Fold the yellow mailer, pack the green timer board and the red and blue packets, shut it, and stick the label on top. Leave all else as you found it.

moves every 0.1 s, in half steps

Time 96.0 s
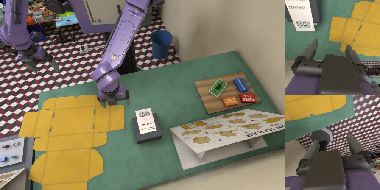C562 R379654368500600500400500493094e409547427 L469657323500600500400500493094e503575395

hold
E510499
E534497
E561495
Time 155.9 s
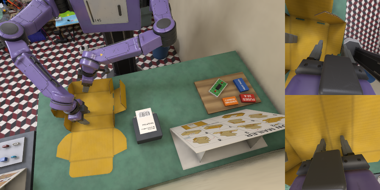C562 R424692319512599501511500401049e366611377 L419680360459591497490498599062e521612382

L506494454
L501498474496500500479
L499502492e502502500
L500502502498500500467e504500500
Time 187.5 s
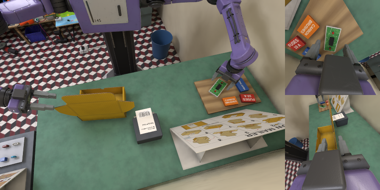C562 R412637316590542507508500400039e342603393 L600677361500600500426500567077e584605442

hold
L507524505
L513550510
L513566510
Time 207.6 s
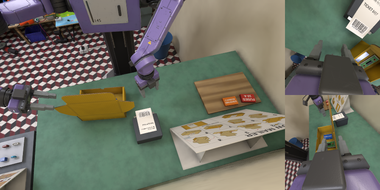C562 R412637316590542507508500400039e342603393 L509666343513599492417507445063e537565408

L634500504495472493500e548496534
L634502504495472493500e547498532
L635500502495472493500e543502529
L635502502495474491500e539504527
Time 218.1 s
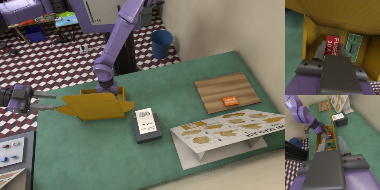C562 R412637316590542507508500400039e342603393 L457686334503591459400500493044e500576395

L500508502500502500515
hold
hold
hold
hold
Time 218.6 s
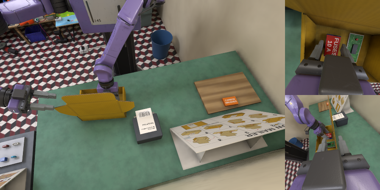C562 R412637316590542507508500400039e342603393 L457687334503591459400500493059e500577394

hold
L502460504500502504500
L505422513499508508500
L511398524498516516500e586436537
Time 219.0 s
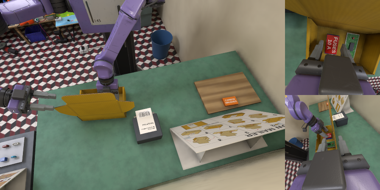C562 R411637316590542507508500400039e342603393 L457679335499591459400497496059e503573397

L522404533497524524500e616444538
L543422529494528530500e643464537
R506502499 L562442524494530532500
R531512496 L583464516496532530500
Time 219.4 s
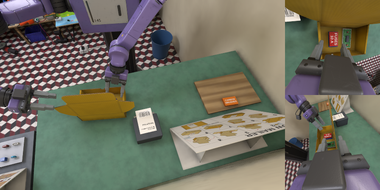C562 R412637316590542507508500400039e342603393 L465665340476587458403480514059e526565403

R557522493 L598476510496532530500
R575530495 L606482505496530532500
R577532499500502500500 L610484503496530532503
R572532505 L610486505496530532500
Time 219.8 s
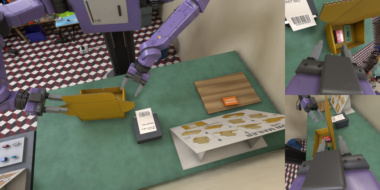C562 R423642315590542507508500400039e346604389 L481662341455581462411465530062e561579412

R564530506 L606486503494532530500
R544520505 L595488495494532530500
R522510503500500500473 L583492482494530530500
R506504501 L555498458496530532500
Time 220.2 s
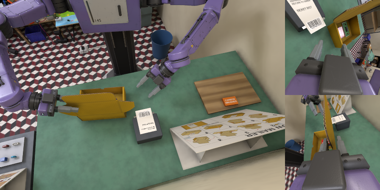C562 R432645316590542507507500400031e349605387 L498659340435570470427451547062e579601425

R500502500500500500469 L530502437494530532500
L502506416494532532500
R500502498 L486510404494530532500
L478512399494528530500
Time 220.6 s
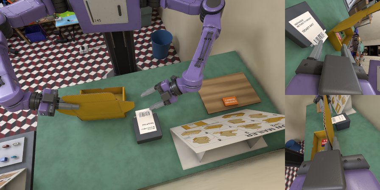C562 R432646316590542507507500400007e349605387 L501660325416553485451439562062e573609413

L475512406495526528500
L482510433496518520500
L488506464497510512500
L496502485
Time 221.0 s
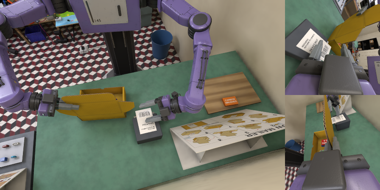C562 R432646316590542507507500400007e349604387 L498662314410542494465436569062e560618398

hold
hold
hold
L484500498
L468500498502498500500
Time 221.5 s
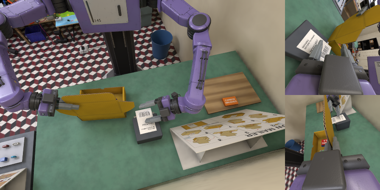C562 R432646316590542507508500400007e349605387 L497662313410542493465436569062e559618397

L462500497
R500502500 L470500498500500500500
L481498508490504499500e506506503
L488496517482508498500
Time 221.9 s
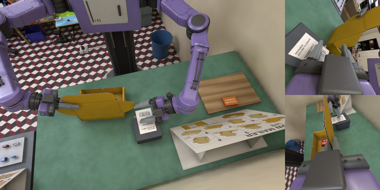C562 R432646316590542507508500400007e349605387 L492662313410542493465436569062e558618397

L487492525472512497500
L482490528468516498500
L474490531462518497500
L468488532460518497500
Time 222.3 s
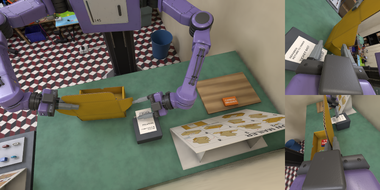C562 R432646316590542507508500400007e349605387 L490660318410542493471452583062e562618400

L464488530458518497500
L463486526458518497500
L459486521460520497500
L455486519460520497500
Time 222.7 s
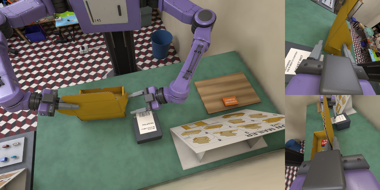C562 R432646316590542507508500400007e349605387 L484658323410543493479473594062e565617403

L452484514460520499500
L449484508462518499500
L451488502474514499500
L454492496488508499497
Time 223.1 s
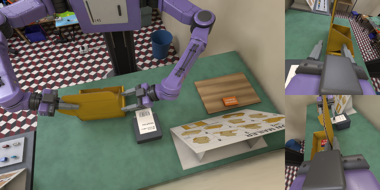C562 R432646316590542508508500400007e349605387 L474655325410542493492498600062e563618401

L457496493496506500500
L455498488500504500491
L458500485500504500500
L462500483500504500485
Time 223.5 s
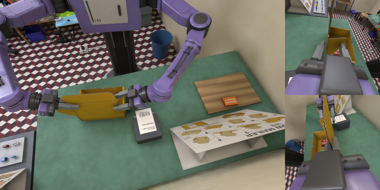C562 R432646316590542507508500400007e349605387 L467655324410542496495500600050e558617397

L470500482500504500500
L476502483500504500482
L484502484500504500500
L489504489
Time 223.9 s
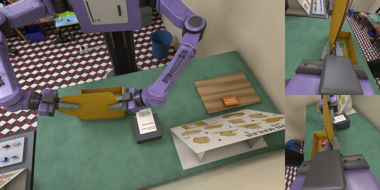C562 R432646316590542507508500400007e349605387 L462655320409542499499500600017e552618393

hold
hold
hold
L500500498500500500482
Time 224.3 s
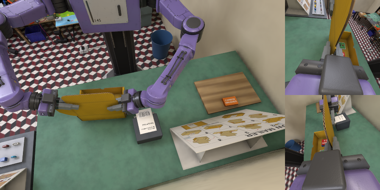C562 R432646316590542507507500400007e349605387 L461655319409542499499500600017e551618392

hold
hold
hold
R500502500500500500523
hold
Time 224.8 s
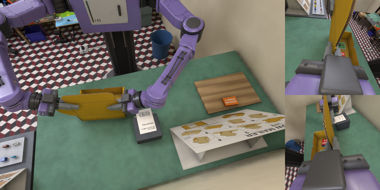C562 R432646316590542507507500400007e349605387 L461655319409542500500500600009e551618392

hold
hold
R492494499
R458480497
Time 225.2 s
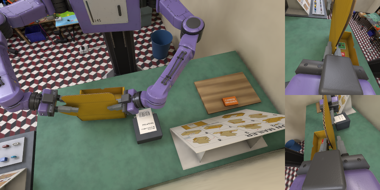C562 R431645316590542507507500400030e349605387 L461655319409542500500500600009e551618392

R420464494502500500506
R398462492508502501500
R399472490516506502512
R409490489526512503500
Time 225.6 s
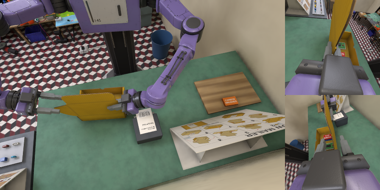C562 R414640315590542507505506400048e344603391 L461655319409542499499500600009e551618392

R419506486534516502510
R425518485540518503500
R435528484542518503504
R452540484542518503500
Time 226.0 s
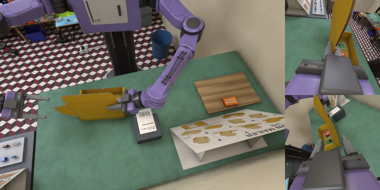C562 R401643312590542507493530405062e344605391 L461655319409542499499500600009e551618392

R468552484540520503500
R484562482540520503500
R496570479540520503500
R504574480540518503500
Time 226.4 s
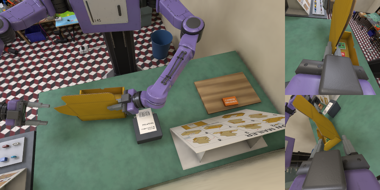C562 R398654308590542507482553417062e348610387 L461655319409542499499500600009e551618392

R504570480536516502500
R504550486526512503500
R503526492514508502500 L500500502
hold
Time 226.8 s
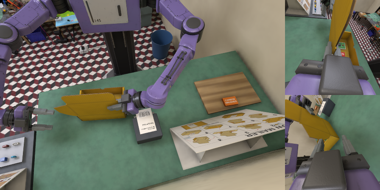C562 R399663306590542507476564427062e354616383 L461655319409542499499500600009e551618392

R500502500
hold
hold
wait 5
R512500501 L500500502
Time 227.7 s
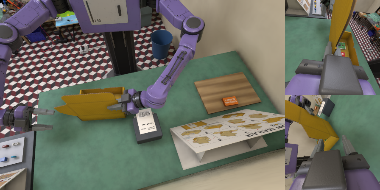C562 R399663306590542507476564427062e354616383 L461655319409542499499500600009e551618392

R522498503
R528498501
R526498503
R517496508492496499500
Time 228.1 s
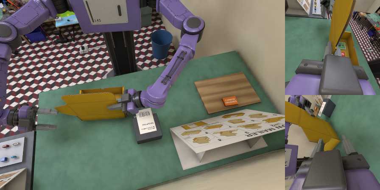C562 R403663307590542507476564427062e354614383 L461655320409542499499500600009e551618392

R510494517482492500500
R511492526472488499500e463490524
R514490532466484498500e460490527
R522488535462482495500e462488530
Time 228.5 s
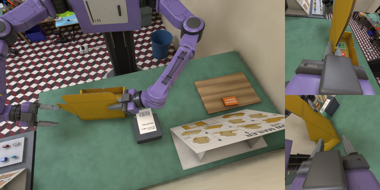C562 R405661311590543507482551416062e349612386 L462655320409542500500500600009e551618392

R528488536460482497500
R532486534460482497500
R534486532458480497500
R537484529458480495500
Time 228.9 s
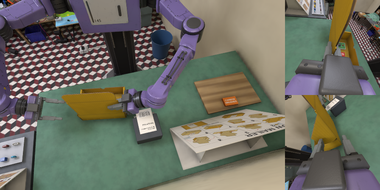C562 R410659317590543507494528404062e343610391 L462655320409542500500500600009e551619392

R541484525458480495500
R546484522460482495500
R548486516462482497500
R547488510474486499500
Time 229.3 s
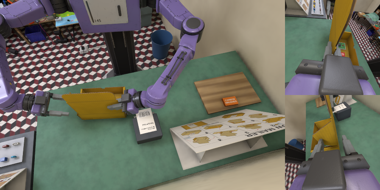C562 R418656320590543507506503400062e341609392 L461655320409542501501500600009e551619392

R546490504488490499497
R545494497496494500500
R547498496500496500491
R543500493500496500500
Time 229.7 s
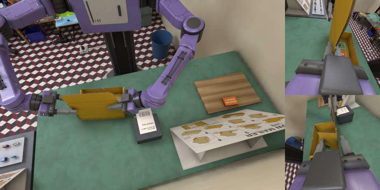C562 R426656320590543509510500401050e345608390 L461655320409542500500500600009e551618392

R539500491500496498485
R534500486500496498500
R528500485500496500482
R520502488
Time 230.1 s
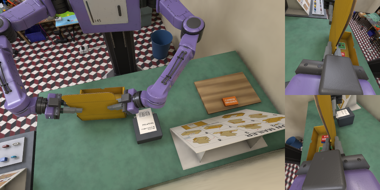C562 R432655318590542512513500401017e350609386 L461655320409542500500500600009e551618392

R511502491500498500500
hold
hold
hold
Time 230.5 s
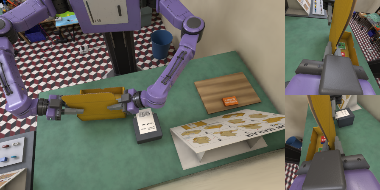C562 R433656317590542513514500401017e352610384 L461655319409542499499500600009e551618392

R500502500500500500483
hold
hold
hold
R500502500498500500500 L498502502498500500500
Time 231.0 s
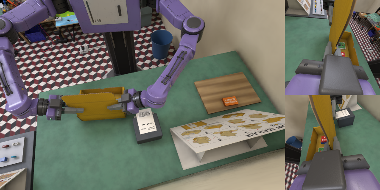C562 R433656317590542513514500401009e352610384 L461655319409542499499500600009e551618392

R499502510484500500500 L499502512484500498500
R500504520468502498500 L497504522470500498500
R499506526458502497500 L497506528458502497500
R499508528456500497500 L496508530456502497500
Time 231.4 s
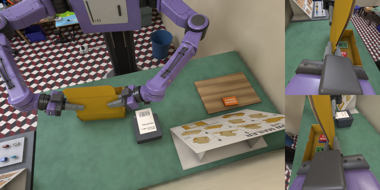C562 R433656321590543505514481403009e347609388 L461656323410543491499519598009e556618396

R499510528454500496500 L497512528456502497500e538520533
R499512526454500496500 L497514528456502497500e536520533
R499514526454500496500 L497516528456502499500
R499516526456500497500 L497518528456502499500
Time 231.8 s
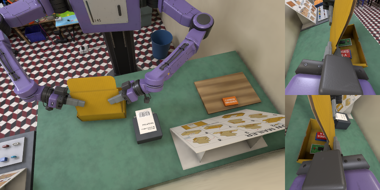C562 R432658326591541493514454412009e339611395 L461658328411540479500546589009e563621401

R499518526456500495500 L497520526456502497500
R499520524456500495500 L497522524456500497500
R499520522456500497500 L497524524456500497500
R499522522456500497500 L497524522458500497500
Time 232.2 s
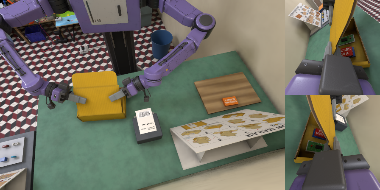C562 R432662330592535482512431429009e333615401 L460661332412535468501569572009e567625407

R500522520456500497500 L498526520458502497500
R500522518458500497500 L498526518458502497500
R501516512472498497500 L499518512472500499500
hold
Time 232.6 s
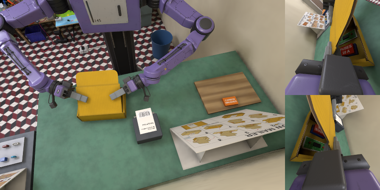C562 R432665332592529474511417446009e330621406 L460665335412528461503583555009e570632411

hold
R502500500500500500500
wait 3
R502500500500500500512
R500500500
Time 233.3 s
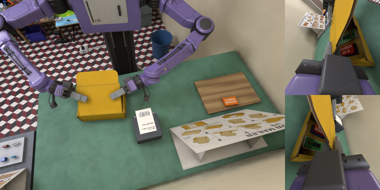C562 R432665333592529474511416446022e330622407 L460665335412528461503584555009e570633411

hold
hold
R492498501 L500504500
R458488511
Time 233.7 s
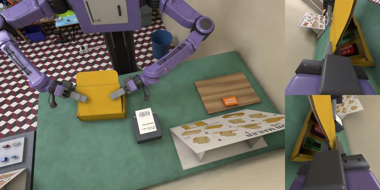C562 R431665333592529474511416446022e329622407 L460665335412528461502584555009e570633411

R421474521
R396464528 L500504500500500500500
R398454526504502500485
R432434516511508507500
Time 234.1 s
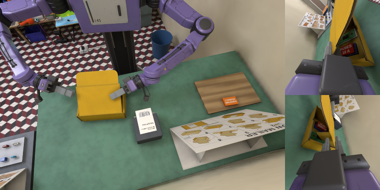C562 R416660337592529474511417446020e323619419 L460665335412528461503584554009e570633412

R475416505521514513480
R529426510526518517500
R572448521530520520500
R601470532530522520500
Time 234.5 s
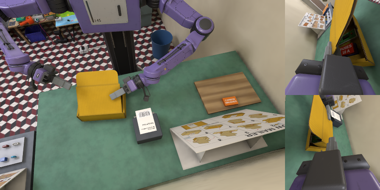C562 R420647340585544470513428431000e322614423 L460665335412528461503584554009e570633411

R612480538528522520500e525468441
R616486540528522518500e537450428
R616490542530522518500e550434417
R601502545530524520500e560428419
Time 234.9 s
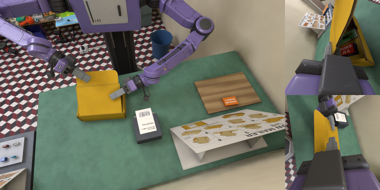C562 R438644346576557468511441420000e328606410 L460665335412528461503584554009e570633411

R583518546528524520500
R549528542515516512500
R520534537503508504500
R503536529494502499500
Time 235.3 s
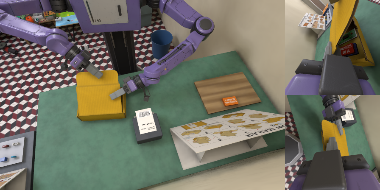C562 R449649354567567467506451413000e335598402 L460665335412528461503584554009e569633411

R497540522490500499500
R498546516490500499500
R499550508492500499500
R500550500492500501500 L500496496
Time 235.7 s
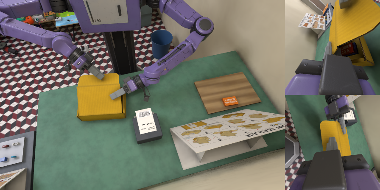C562 R449656356567563462506444417000e334601402 L460666336412527461503585553009e570634412

R499548494492500501500
R499544488492500501500
R500540482492500499500
R501536476492500501500
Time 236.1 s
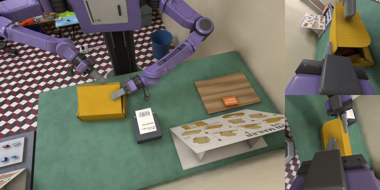C562 R450662354568560458505438421000e335606400 L460666335412528461503585553009e569634412

R501532474494500501500
R499528474494500501500
R499524474 L500498500502500500500
R498524480498502500500 L499506506492502501500
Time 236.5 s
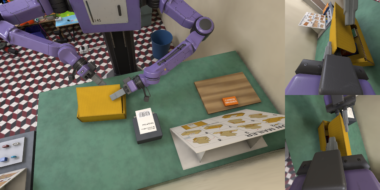C562 R450666351568558456506435424000e336609398 L460665334413528460502584554009e569633411

R499528490498502500500 L499514512480502500500
R498532496 L498518516472504499500
R498524502502502502500 L496520516472504499500
R496490520510502503500 L496516514480504498500
